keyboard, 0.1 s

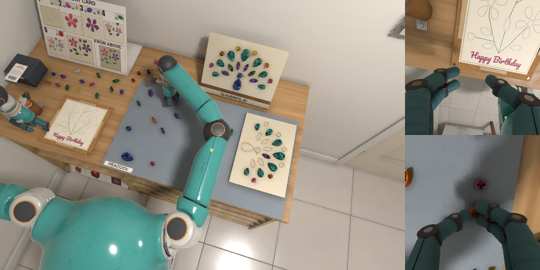R -121 973 591, -1 100 -1, 27 1 96, 6, tips 0 -12 145, 12 12 146, -12 11 146. L -626 901 423, 0 100 1, 99 0 -14, 40, tips 0 29 145, 12 -28 147, -12 -28 147. Base. Camera 1812, 1 92 40, 100 -1 0

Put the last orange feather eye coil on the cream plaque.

R> d7 r9 s2 x6 L> x1
